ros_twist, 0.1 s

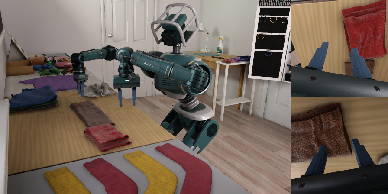R 533 -246 876, -1 7 -100, 3 -100 -7, 50. L 464 279 964, -2 2 -100, 94 -33 -2, 45. Base. Camera 904 1275 1337, -45 -84 -30, -88 47 1

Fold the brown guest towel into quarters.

right_twist: {linear: {x: 0.000, y: 0.001, z: -0.050}, angular: {x: 0.00, y: 0.00, z: 0.00}}
right_gripper: {position: 0.050}
left_twist: {linear: {x: 0.000, y: 0.000, z: 0.000}, angular: {x: 0.00, y: 0.00, z: 0.00}}
left_gripper: {position: 0.046}
cmd_vel: {linear: {x: 0.000, y: 0.000}, angular: {z: 0.00}}
